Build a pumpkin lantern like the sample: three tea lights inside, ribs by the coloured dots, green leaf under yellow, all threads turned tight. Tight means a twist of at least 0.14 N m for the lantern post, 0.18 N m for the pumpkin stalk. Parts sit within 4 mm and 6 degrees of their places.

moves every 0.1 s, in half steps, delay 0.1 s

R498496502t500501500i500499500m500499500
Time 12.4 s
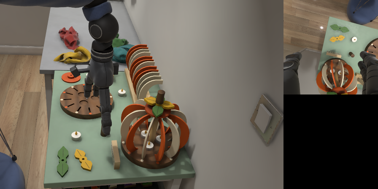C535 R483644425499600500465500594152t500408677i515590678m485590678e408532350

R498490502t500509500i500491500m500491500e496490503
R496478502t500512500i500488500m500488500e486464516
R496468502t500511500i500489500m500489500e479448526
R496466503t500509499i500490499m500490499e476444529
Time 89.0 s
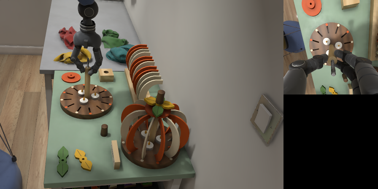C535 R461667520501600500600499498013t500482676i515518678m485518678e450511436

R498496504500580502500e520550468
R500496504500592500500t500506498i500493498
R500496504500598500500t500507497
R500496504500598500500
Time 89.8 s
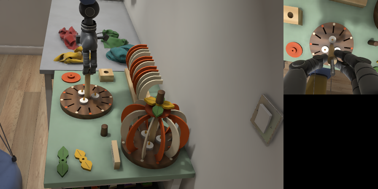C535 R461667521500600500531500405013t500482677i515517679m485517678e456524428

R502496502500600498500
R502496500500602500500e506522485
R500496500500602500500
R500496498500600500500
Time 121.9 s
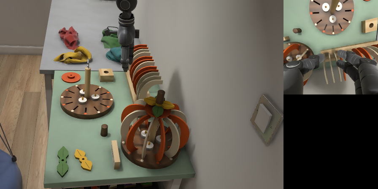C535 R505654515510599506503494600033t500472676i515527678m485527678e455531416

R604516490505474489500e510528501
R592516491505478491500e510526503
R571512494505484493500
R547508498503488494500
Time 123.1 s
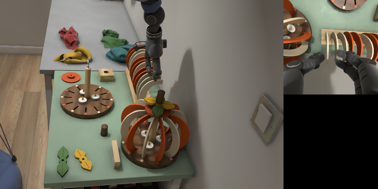C535 R532659512515598513481490598027t500475676i515524678m485525678e457537417

R498506498t500504500i500495500m500494500
R500508496i500498499m500497499
R500508496t500510496i500492497m500492497
R498508498t500503499i500498499m500497499
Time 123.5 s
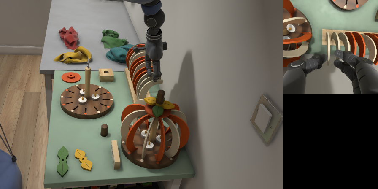C535 R532661511515598513480490598016t500480676i515518677m485519678e458539417

R498510498t500508497i500494498m500492498
R501512494t500498501i500502501m500502501
R501514490t500505499i500497500m500497499
R500514486t500495503i500503502m500504502
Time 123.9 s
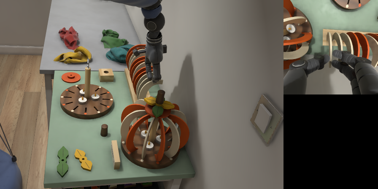C535 R533664510515598513481490598006t500486674i515515676m485514677e458540416

R500514486
R499510490
R499506494
R498502498t500499500
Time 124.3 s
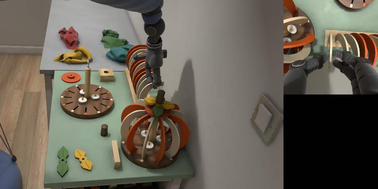C535 R533667507515598513481490598012t500482677i515516678m485517678e458543414

R498498500498500500500
hold
hold
Rt500504500i500497500m500496500
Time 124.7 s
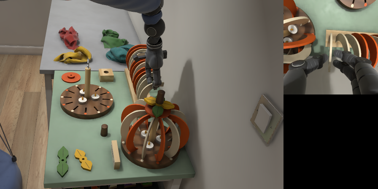C535 R533668506515598513481490598013t500482677i515517678m485517678e458543414

Rt500505500i500496500m500495500
Rt500505500i500496500m500495500
Rt500505500i500496500m500495500
R498498504t500502500i500496500m500495500
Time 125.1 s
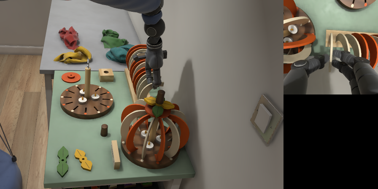C535 R533668506515598513481490598005t500486677i515514678m485513678e458543414

Ri500499500m500499500
R498498502t500510495i500493497m500492496
Rt500520490i500486494m500485493
Rt500527485i500481490m500480489
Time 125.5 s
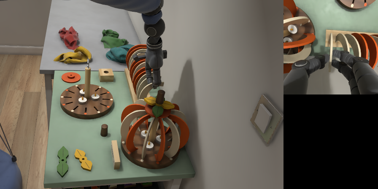C535 R533668506515598513481490598003t500487677i515512678m485511679e458543414

R498496504t500525486m500480490
Ri500481491
R497494506
R498490504e500494504
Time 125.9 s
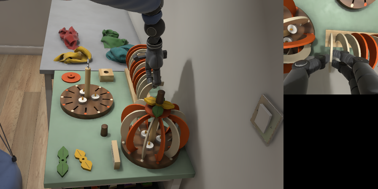C535 R533668507515598513481490598000t500489676i515511677m485510678e458543414

R496480503
R496468502
R490456499500498500500
R478450497500494500500
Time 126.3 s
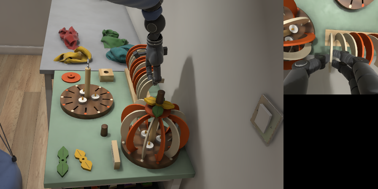C535 R533663507515598513480490598000t500489676i515511677m485510678e458540415

R456452497498486500500
R434462496498478500500e480472469
R406476495498470500500e475474459
R388486495498462500500e473482452
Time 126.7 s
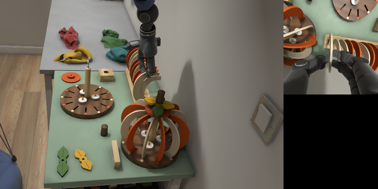C535 R525656506514598514471491595000t500489676i515511677m485510678e454534409

R376494493498458500500e474488451
R374496495498458502500e475490453
R374496495498458502500e475490457
R374496495498458502500e476492461
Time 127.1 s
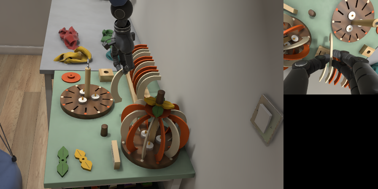C535 R497653505511598516442493581000t500489676i515511677m485510678e447529399

R372496495498458502500e476492463
R374496495498458502500e480492469
R378504495498460502500e485498474
R390510497498464500500e490502481
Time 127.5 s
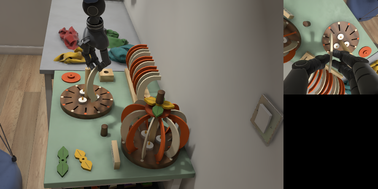C535 R470653503506598518420494560000t500489676i515511677m485510678e442526391

R414524498498470500500e498510486
R438532499500478502500
R466532500500488502500
R484526500
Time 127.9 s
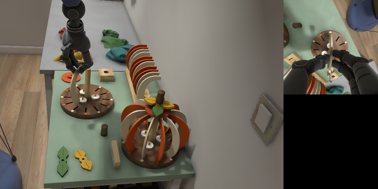C535 R454659502503598518410495544000t500489676i515511677m485510678e442528389

R494514503500498502500
R496502503
hold
hold
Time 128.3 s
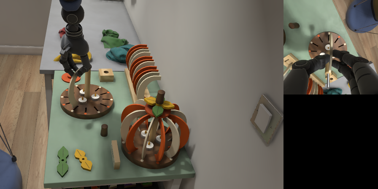C535 R453662503502598518410494542000t500489676i515511677m485510678e443530390

R500498500
R504500500500498500500
R504500500
R504502502
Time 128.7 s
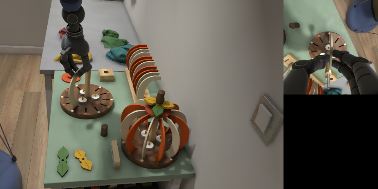C535 R453662502502598518409494542000t500489676i515511677m485510678e443530389

R500506502
R498508502
R498508502500498498500
R498508502
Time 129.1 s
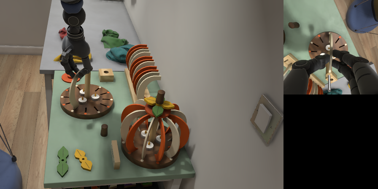C535 R454664502502598518409494541000t500489676i515511677m485510678e443531390

hold
R498500502
hold
hold
R498504502
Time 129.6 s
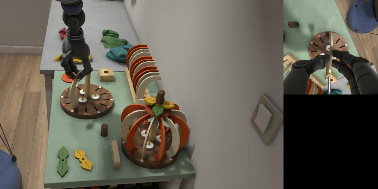C535 R454665502502598518409494541000t500489676i515511677m485510678e444532390

R498510500e502508500
R496514500e502510496
R496512500e501510492
R498508500
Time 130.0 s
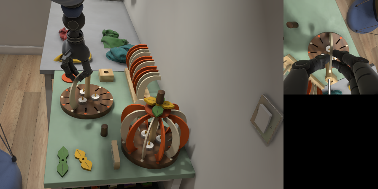C535 R454667502502598518409494541000t500489676i515511677m485510678e445533390

R498500502
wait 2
Rt500518491i500485493m500484493
Rt500506497i500495498m500495498
Rt500499500i500501500m500501500
Rt500498500i500502500m500502500
Rt500497500i500503500m500503500
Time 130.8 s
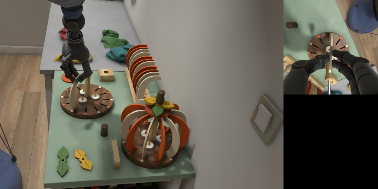C535 R454668502502598518409494541003t500487676i515512677m485512678e445534390

Ri500503500m500503500
Rt500498500
Rt500498500m500503500
R498496502t500498500
R500494502i500501500
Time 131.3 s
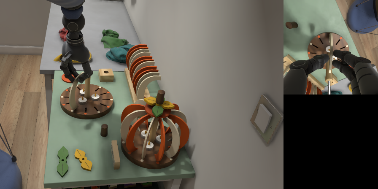C535 R454668502502598518409494541009t500484676i515516677m485515678e445534390

R500490502t500498500
R501474506
R505458513
R514444518500504500500
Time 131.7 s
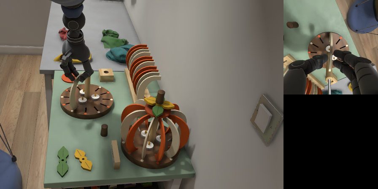C535 R454666502502598518409494541012t500482676i515516678m485517678e444533390

R528440521500510500500e489468505
R551446524500518500500e495470509
R572460525500526502500e506486521
R596480526502534502500e515502526
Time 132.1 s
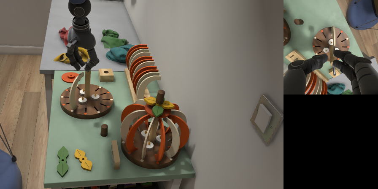C535 R461655506504598519412494547013t500481676i515516678m485517678e443526393

R610496525502540502500e522514531
R616504524502544500500e528520538
R618508524502544500500e529524540
R618510524502544500500e531526546
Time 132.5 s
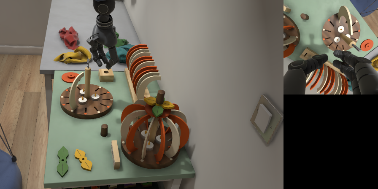C535 R484653511506598518429492570013t500481676i515516678m485517678e447527400

R616510524502544498500e532528552
R618510526500544498500e534530554
R614510524502542498500e533534558
R602512522502540498500e528532552
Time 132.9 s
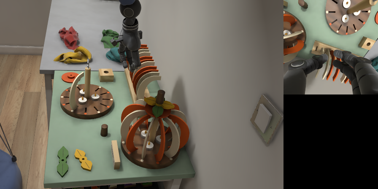C535 R510656516510598516454490588013t500481676i515516678m485517678e454532411

R582510518502532498500e524528549
R559506513500524496500
R535504508500514496500
R516502504
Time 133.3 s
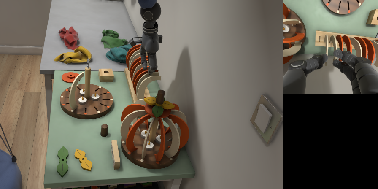C535 R528658520514598514477489597013t500481676i515516678m485517678e458536422

R502498502500502498500
hold
hold
R498502500
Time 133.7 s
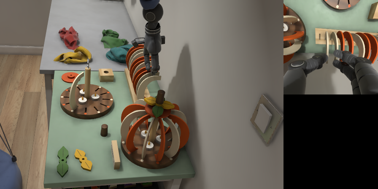C535 R531659520515598514480489597013t500481676i515516678m485517678e459537422

R498510498498502500500
R501518494
R501522492498502500500
R501522488
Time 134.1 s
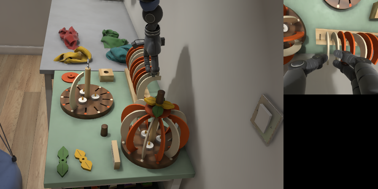C535 R531661519515598513480490598013t500481676i515516678m485517678e459539423

R500520486498500498500
R500518484
R500514486
R501510490
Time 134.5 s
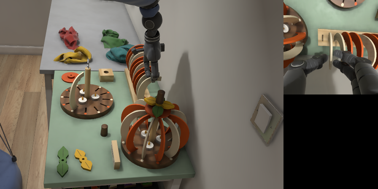C535 R531666516516598512481491598013t500481676i515516678m485517678e460541421

R500506496
R498500500
hold
hold
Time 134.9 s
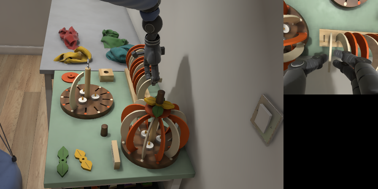C535 R532668514516598512481491598013t500481676i515516678m485517678e460543420

hold
R498498502t500503500i500497500m500496500
Ri500496500m500495500
Rt500504500
Rt500504500i500496500m500495500
Ri500496500m500495500
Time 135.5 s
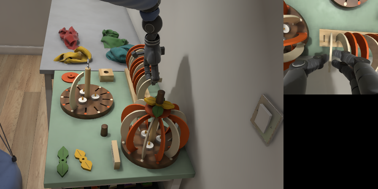C535 R532668514516598512481491598006t500484676i515513678m485513678e460543420

Rt500499500m500495500
Rt500504498i500498499m500497498
Rt500514494i500491496m500490495
Rt500524488i500485492m500484491
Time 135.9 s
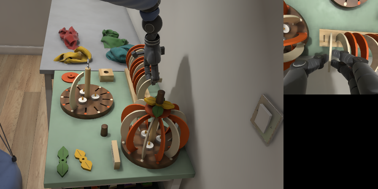C535 R532668514516598512481491598003t500485676i515511678m485510678e460543420

Rt500525487i500483492m500481491
Ri500482492
R498496504m500481491
hold
R498494504
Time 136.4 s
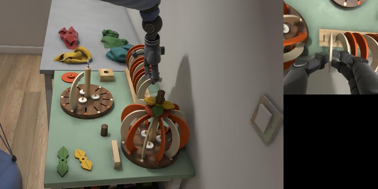C535 R532668515516598512481491598000t500487675i515510677m485509677e460543420

R496492503
R496480503e499490508
R498468502
R496450500
